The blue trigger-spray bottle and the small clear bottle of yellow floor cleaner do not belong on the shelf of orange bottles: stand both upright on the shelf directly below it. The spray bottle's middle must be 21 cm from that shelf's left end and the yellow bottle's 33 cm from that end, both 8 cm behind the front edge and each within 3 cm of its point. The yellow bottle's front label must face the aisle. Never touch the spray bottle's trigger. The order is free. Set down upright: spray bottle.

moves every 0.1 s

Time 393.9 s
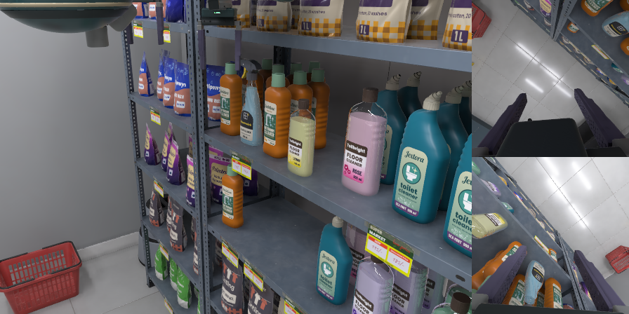C522 R490544512500600500402500521080e522492467 L437530540500600500598500479080e382474543

hold
hold
R497502501501501502500
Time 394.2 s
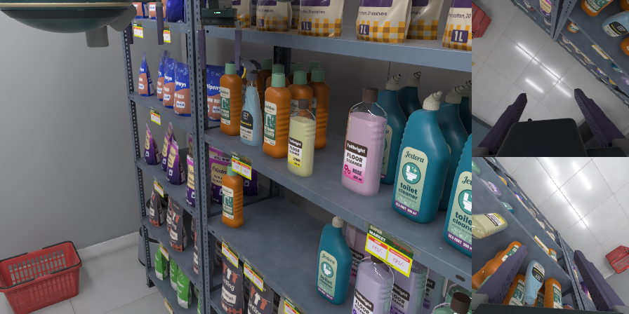C522 R490544512500600500402500522080e522492467 L437530540500600500598500479080e382474543

R492504504501502504500
R486506506502504507500
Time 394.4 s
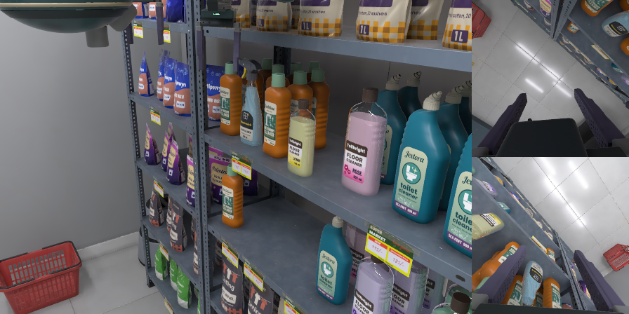C522 R488545513496600501403496523080e522492466 L437530540500600500598500479080e382474543

R480508509503506510500
R475509510503508513500
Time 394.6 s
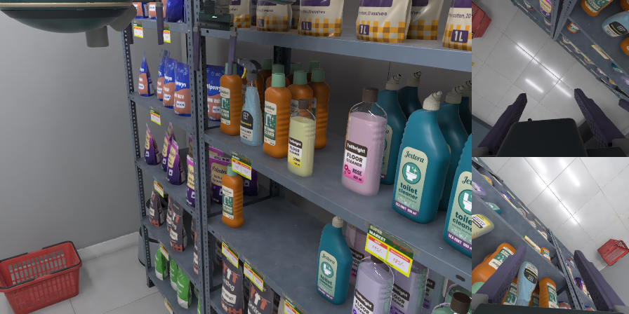C522 R484547514489599504405488527080e522493466 L437530540500600500598500479080e382474543

R470510513503510516500
R465510515503512518500
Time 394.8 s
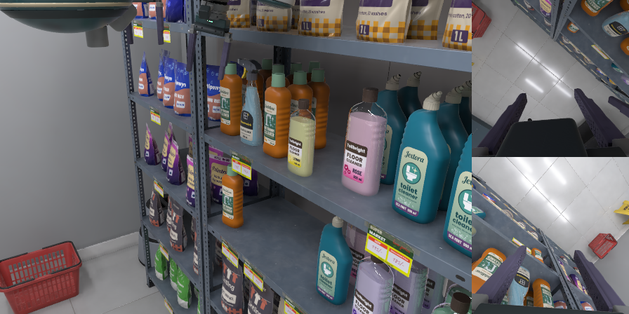C522 R478549517478597507409477534080e521495467 L437530540500600500598500479080e382474543

R462509517504515521500
R459507519504518523500
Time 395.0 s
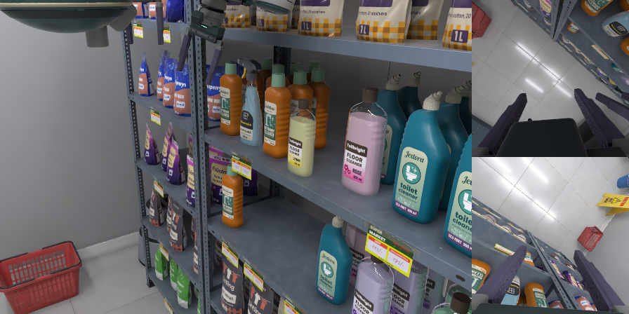C522 R470551520465593512417463543080e521498467 L437530540500600500598500479080e382474543

R460504521503520525500
R460502523502523528500
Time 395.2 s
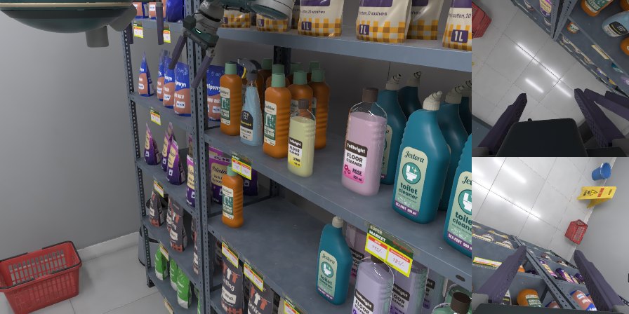C522 R464551524455588517427453550080e520500466 L437530540500600500598500479080e382474543

R463500526501526530500
R469497527500528531500
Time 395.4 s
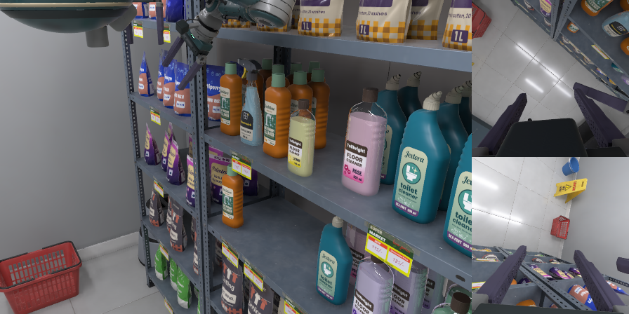C522 R455551530440574529454438563080e519504464 L437530540500600500598500479080e382474543

R476495530499531532500
R485494530498533532500
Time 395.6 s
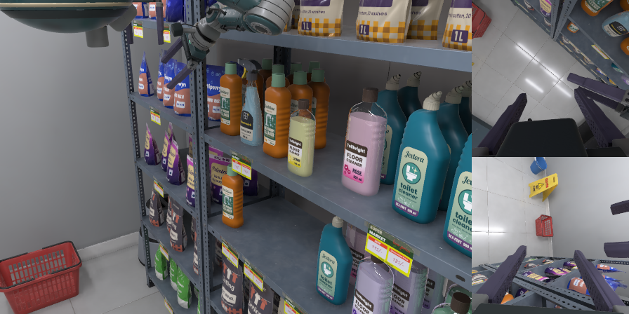C522 R450550536432560542483431571080e517507462 L437530540500600500598500479080e382474543

R495495530497535533500
R507498529497537533500
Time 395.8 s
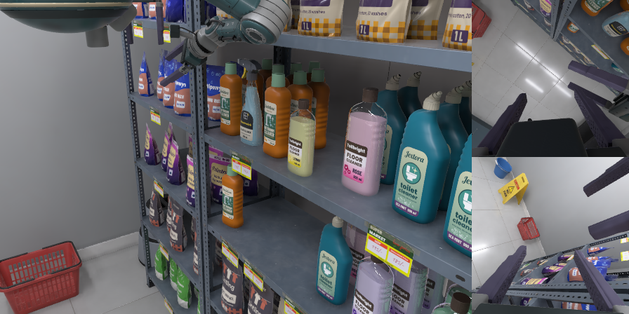C522 R449549540432549554508432573080e515511459 L437530540500600500598500479080e382474543

R519501525496538532500e487515479
R530505519496539531500e488511478
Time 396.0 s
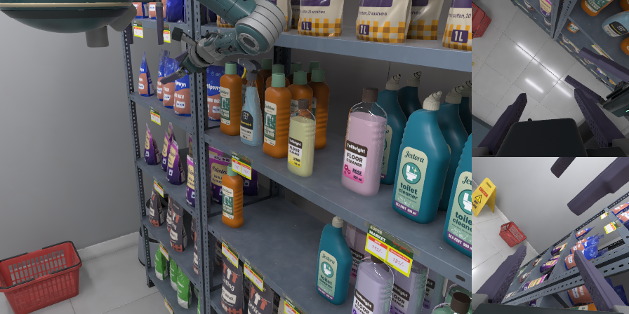C522 R453550546438536570542440568080e512514455 L437530540500600500598500479080e382474543

R541510512497540529500e487509477
R550515503498540527500e486508475
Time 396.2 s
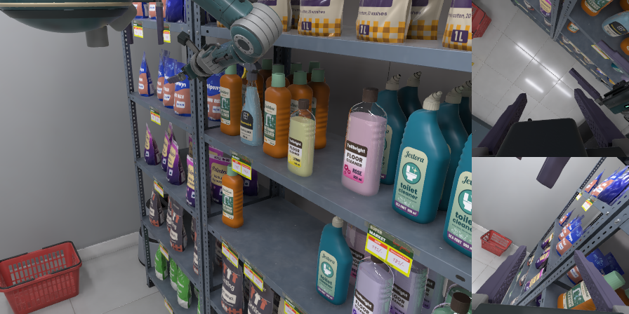C522 R460551548453527584570453554080e510516450 L437530540500600500598500479080e382474543

R557518493498540525500e485506474
R561520482499540523500e485504474
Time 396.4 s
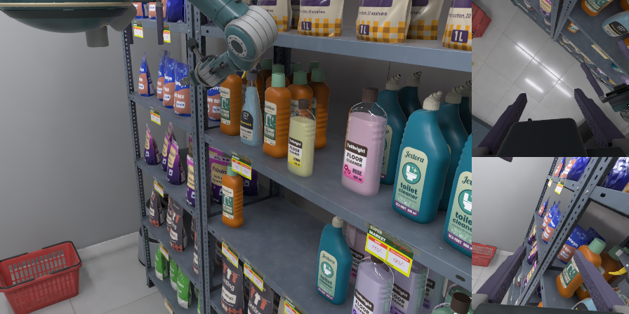C522 R474555547478521595592472527080e507517446 L437530540500600500598500479080e382474543

R563522471500540519500e484503474
R562522462501539516500e484501475
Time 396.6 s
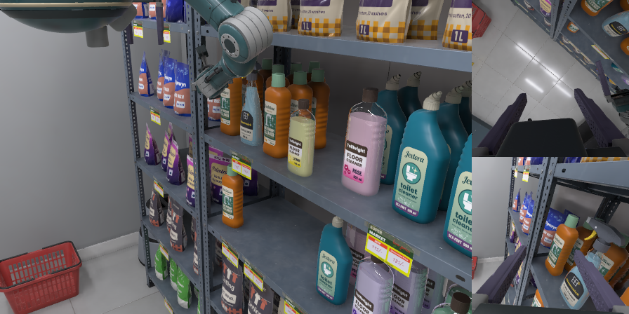C522 R487560540502519598599484501080e504517440 L437531540500600500598500479080e382474543

R560520454502537512500e485499476
R556516447503535509500e485497477
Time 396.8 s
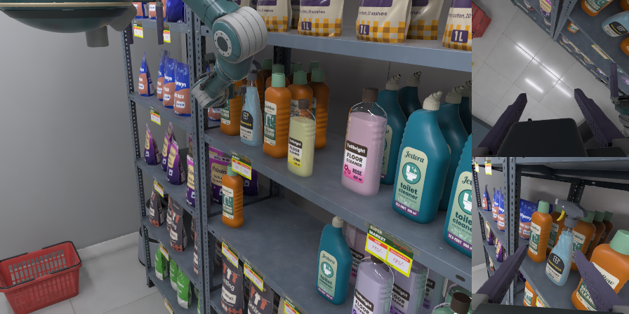C522 R498564531525519595597493476080e502517436 L437530540500600500598500479080e382474543

R550512442503533506500e486496478
R544508440504530504500e486495480
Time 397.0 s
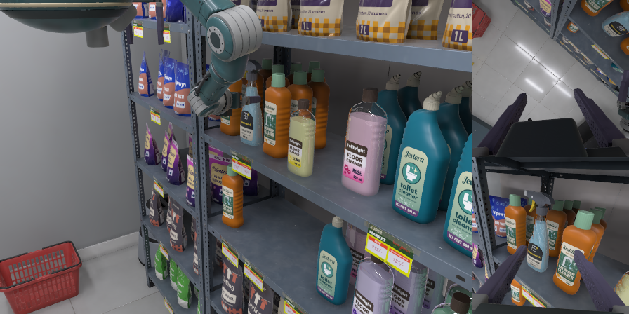C522 R508566519544519588590497456080e499516431 L437530540500600500598500479080e382474543

R538504440504527502500e487494482
R531500444504523500500e489493484
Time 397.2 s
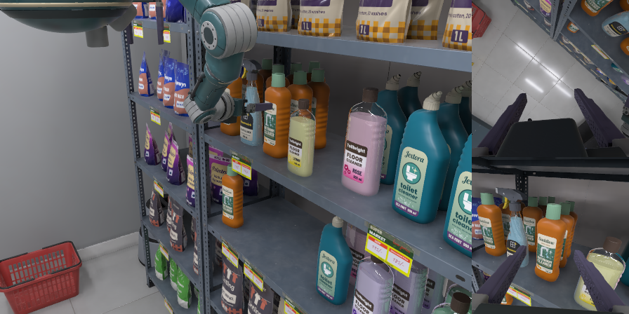C522 R515566507558517580581500441080e497514428 L437530540500600500598500479080e382474543

R525497448503521499500e490494486
R520496454503518498500e491495488
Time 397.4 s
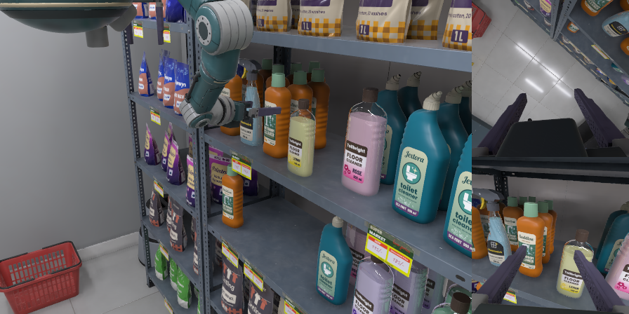C522 R520566496569515571572500431080e495513425 L437531540500600500598500479080e382474543

R515495461502514497500e492496491
R511495469502511497500e494496493
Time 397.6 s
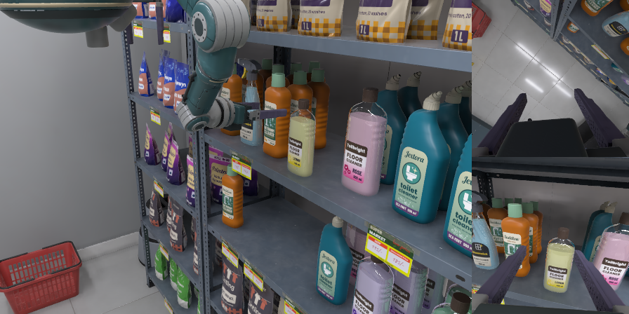C522 R523565489575512565566500425080e494512423 L437530540500600500598500479080e382474543

R508495478501508498500
R505497487501505499500
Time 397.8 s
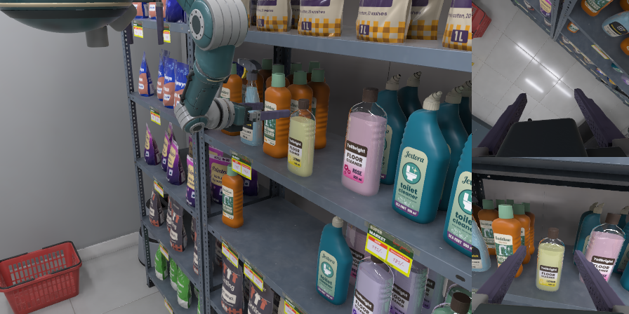C522 R524564485578511562562500421080e493511422 L437530540500600500598500479080e382474543

R502498494
hold
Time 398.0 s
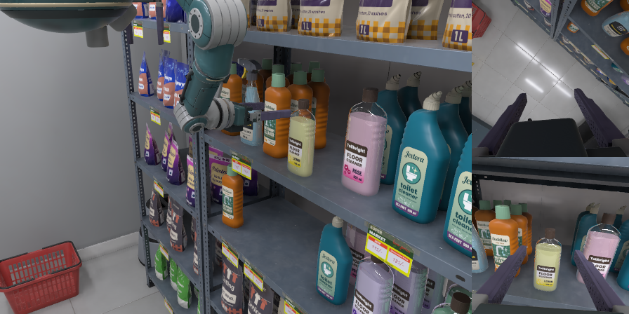C522 R524563484579511561561500421080e493510421 L437530540500600500598500479080e382474543

hold
hold
R509502507500500500480
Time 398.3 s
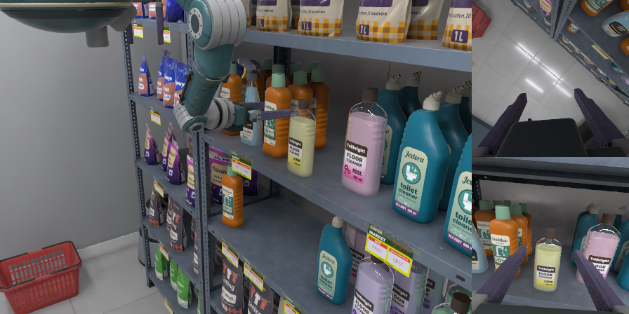C522 R524563484579511561561500421080e492510421 L437530540500600500598500479080e382474543

R518503514
R526503521
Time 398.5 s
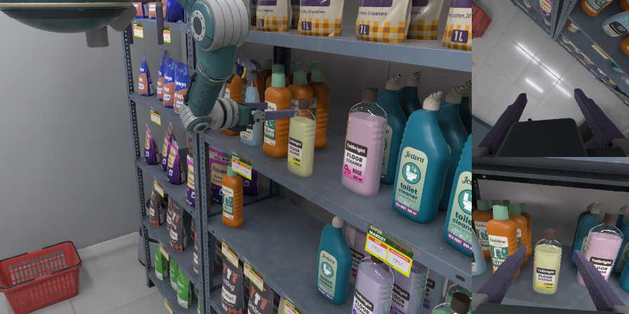C522 R528564487579511561561500421080e494511423 L437530540500600500598500479080e382474543

R530504523
R533503525
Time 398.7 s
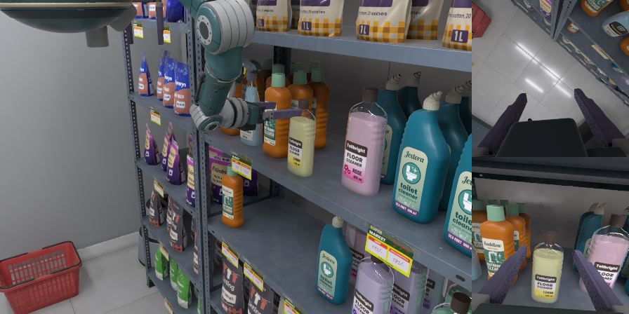C522 R533565491579510561561500421073e496512425 L437530540500600500598500479080e382474543

R533502525
R530500523
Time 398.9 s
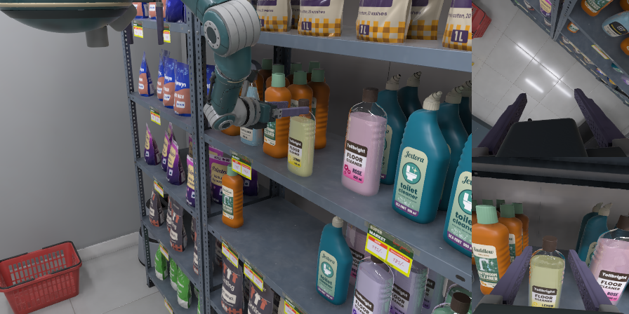C522 R540565496579510561561500421060e499513429 L437530540500600500598500479080e382474543

R525500519
R519500515
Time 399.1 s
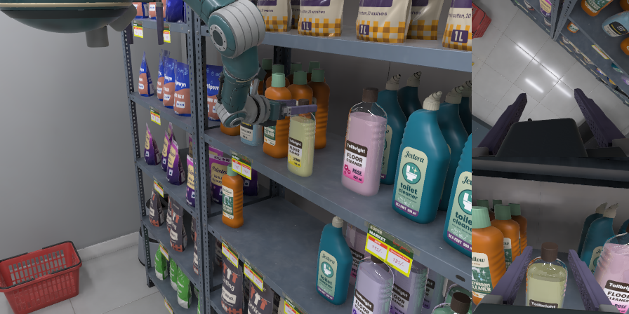C522 R546565500579510561561500421060e501514431 L437530540500600500598500479080e382474543

R513500510
R507500505
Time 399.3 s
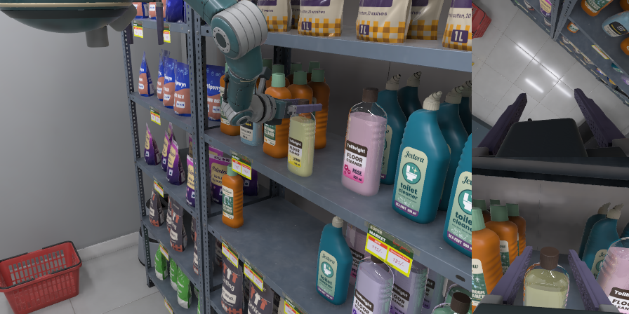C522 R549565503579510561561500421060e502514433 L437530540500600500598500479080e382474543

R503500502
hold
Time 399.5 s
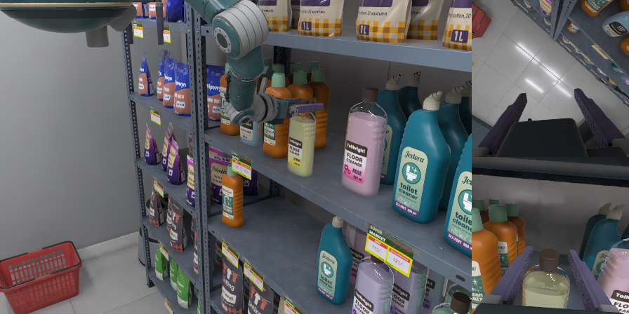C522 R549565503579511561561500421060e502514433 L437530540500600500598500479080e382474543

R500500500
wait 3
R499501500
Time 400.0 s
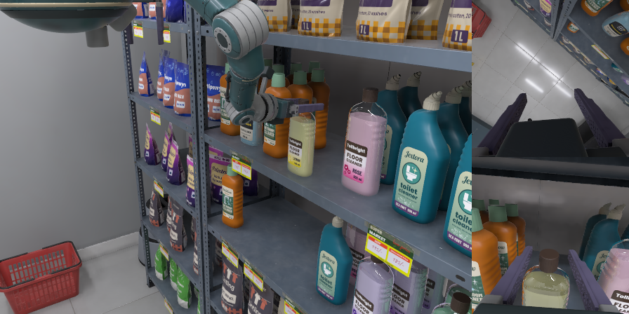C522 R549565503579511561561500421060e502514433 L437530540500600500598500479080e382474543

hold
R499501500500500499500
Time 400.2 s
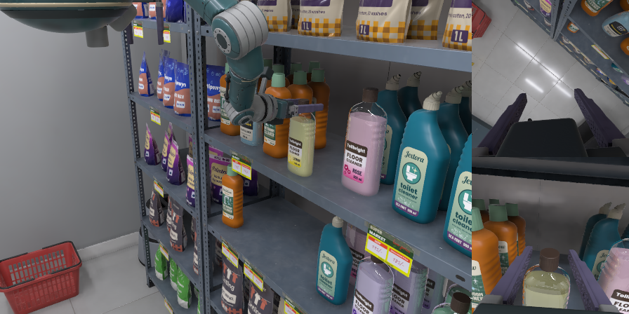C522 R549565503579511561561500421060e502514433 L437530540500600500598500479080e382474543

R500500500
hold
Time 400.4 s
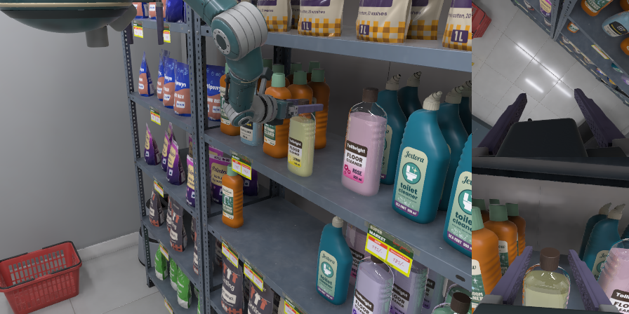C522 R549565503579510561561500421060e502515433 L437530540500600500598500479080e382474543

hold
R500500500500500500460
R500500500500500500460
R500500500500500500460
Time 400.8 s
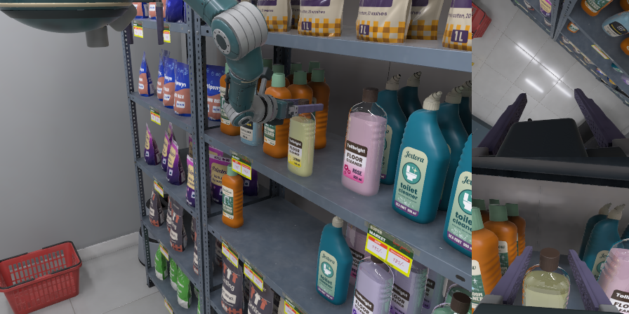C522 R549565503579510561561500421060e502515433 L437530540500600500598500479080e382474543

hold
R500500500500500500460
